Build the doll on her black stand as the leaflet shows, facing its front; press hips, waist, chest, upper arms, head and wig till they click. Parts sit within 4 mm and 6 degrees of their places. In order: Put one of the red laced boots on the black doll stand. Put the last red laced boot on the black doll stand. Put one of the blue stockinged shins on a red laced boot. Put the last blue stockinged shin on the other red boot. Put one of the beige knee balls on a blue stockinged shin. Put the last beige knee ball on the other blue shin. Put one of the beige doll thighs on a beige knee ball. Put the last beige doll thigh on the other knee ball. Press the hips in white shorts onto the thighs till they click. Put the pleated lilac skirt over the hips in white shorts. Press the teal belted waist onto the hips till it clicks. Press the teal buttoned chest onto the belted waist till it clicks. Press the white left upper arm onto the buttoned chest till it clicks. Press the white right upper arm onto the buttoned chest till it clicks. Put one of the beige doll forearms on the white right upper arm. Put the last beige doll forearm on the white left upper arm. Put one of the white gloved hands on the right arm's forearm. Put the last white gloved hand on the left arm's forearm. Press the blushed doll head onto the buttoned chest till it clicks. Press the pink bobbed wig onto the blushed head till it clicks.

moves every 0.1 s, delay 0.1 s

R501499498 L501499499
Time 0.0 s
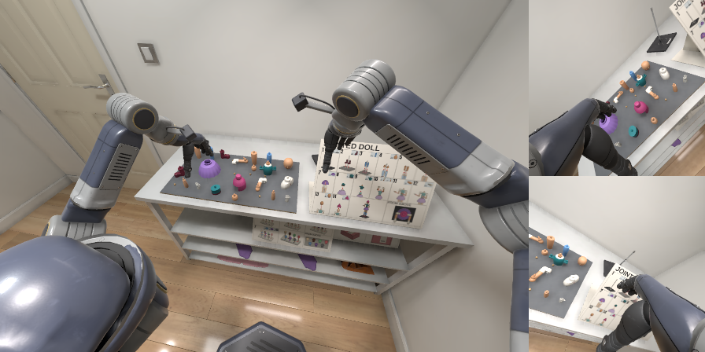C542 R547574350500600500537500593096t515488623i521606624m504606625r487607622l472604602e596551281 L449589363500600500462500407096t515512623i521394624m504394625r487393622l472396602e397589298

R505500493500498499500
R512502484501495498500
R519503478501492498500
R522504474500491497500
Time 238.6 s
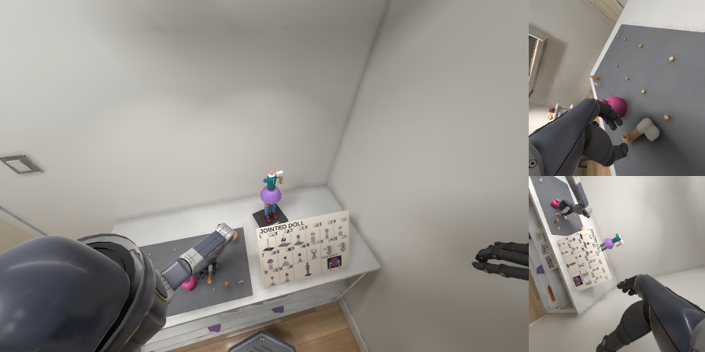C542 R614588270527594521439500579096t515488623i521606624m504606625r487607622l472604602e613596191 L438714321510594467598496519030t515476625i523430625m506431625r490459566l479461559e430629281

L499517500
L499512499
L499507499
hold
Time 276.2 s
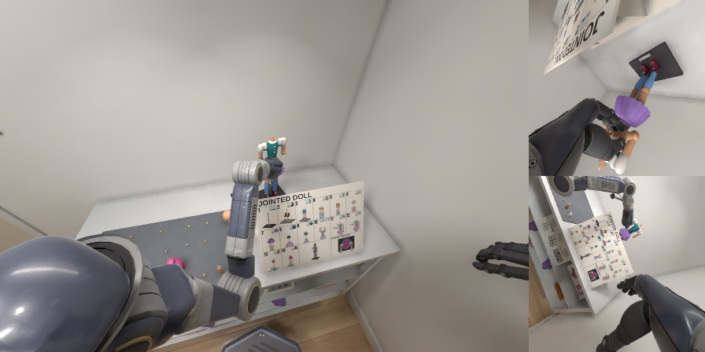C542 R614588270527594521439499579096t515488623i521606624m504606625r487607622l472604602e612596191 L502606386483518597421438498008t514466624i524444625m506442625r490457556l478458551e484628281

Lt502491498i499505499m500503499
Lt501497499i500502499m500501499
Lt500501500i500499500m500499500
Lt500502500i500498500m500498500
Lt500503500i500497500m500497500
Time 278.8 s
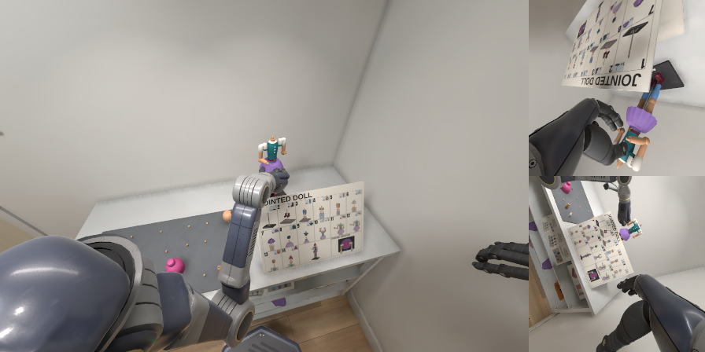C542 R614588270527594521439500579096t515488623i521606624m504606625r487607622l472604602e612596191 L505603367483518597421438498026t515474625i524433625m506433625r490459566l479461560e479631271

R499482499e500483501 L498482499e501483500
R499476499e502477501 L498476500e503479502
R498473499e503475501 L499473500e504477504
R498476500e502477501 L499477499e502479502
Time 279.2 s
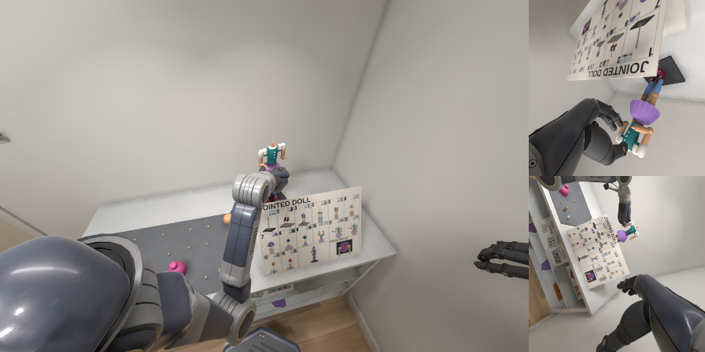C542 R614587270527594521439500579096t515488623i521606624m504606625r487607622l472604602e613595191 L505601367483518597421438498026t515474625i524433625m506433625r490459566l479461560e481631272

R499480500e500480501 L498480499e500480499
R499479499e500480501 L498479500e500480500
R498479499e500480500 L499479500e499480500
R498480500e500480500 L499480499e499480499
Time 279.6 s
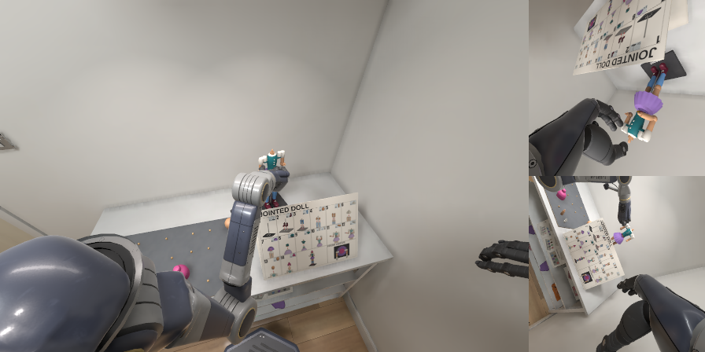C542 R614587270527594521439500579096t515488623i521606624m504606625r487607622l472604602e613594191 L505601367483518597421438498026t515474625i524433625m506433625r490459566l479461560e481631272

R499479500e500480500 L498480499e500480499
R499478499e501479501 L498479499e501480500
R498481499e499482500 L499481499e499481499
R498487499e496486499 L499487499e495483496
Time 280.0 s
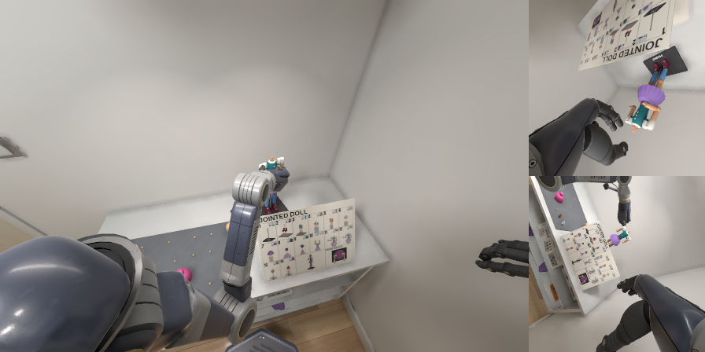C542 R614587270527594521439500579096t515488623i521606624m504606625r487607622l472604602e613595191 L505601367483518597421438498026t515474625i524433625m506433625r490459566l479461560e481631272

hold
L498499500
hold
hold
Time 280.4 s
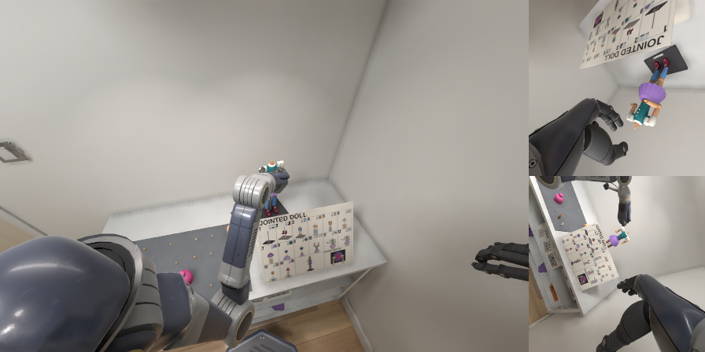C542 R614589270527594521439500579096t515488623i521606624m504606625r487607622l472604602e612596191 L505603367483518597421438498026t515474625i524433625m506433625r490459566l479461560e480632271

hold
L497499497496499499500t500501500i500498500m500498500
L495501494492497498500
L490507489488495497500
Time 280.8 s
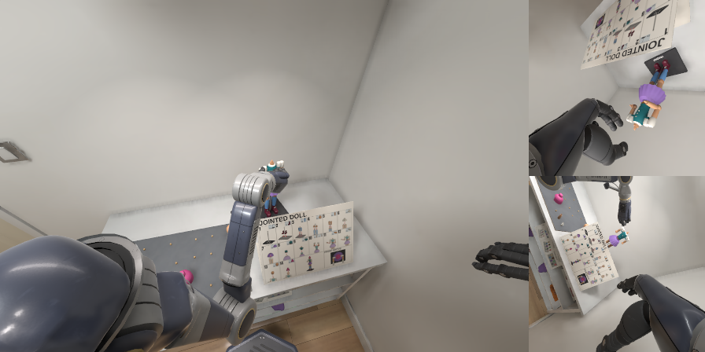C542 R614588270527594521439500579096t515488623i521606624m504606625r487607622l472604602e612596191 L504604366481524595421439500028t515475625i524432625m506431625r490459566l479461560e482630272

L486515484485495496500
L482521479483495495500
L478526476482494495500
L476530474482494495500
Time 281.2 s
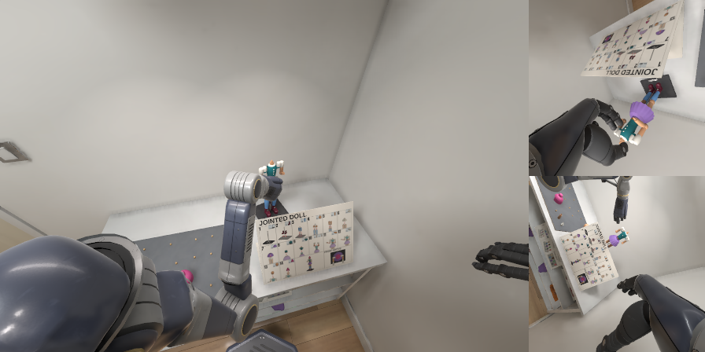C542 R614588270527594521439500579096t515488623i521606624m504606625r487607622l472604602e612596191 L497614357476548585417445508029t515475625i524431625m506431625r490459566l479461560e481631272

L476533473483494495500
L475535472483494494500
L475536471483495494500
L475536472484495494500
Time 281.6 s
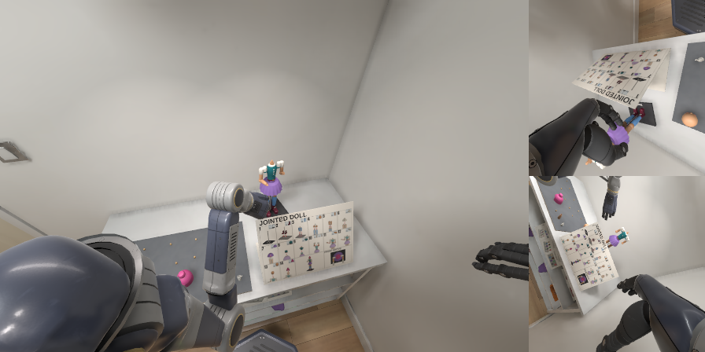C542 R614588270527594521439500579096t515488623i521606624m504606625r487607622l472604602e612596191 L486630344475570567412455514029t515475625i524431625m506431625r490459566l479461560e471635265

L475537473485494493500
L475539473485494493500
L476539474485495493500
L476540474485495493500
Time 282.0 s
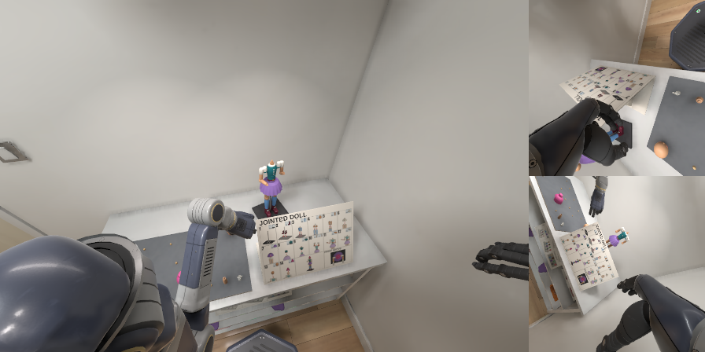C542 R614588270527594521439500579096t515488623i521606624m504606625r487607622l472604602e612596191 L476648331478586547407468515029t515475625i524431625m506431625r490459566l479461560e453636254

L476541475486495493500e460493472
L478541476486495492500e465490474
L478542476486495491500e476491478
L479544478486495491500e487493482
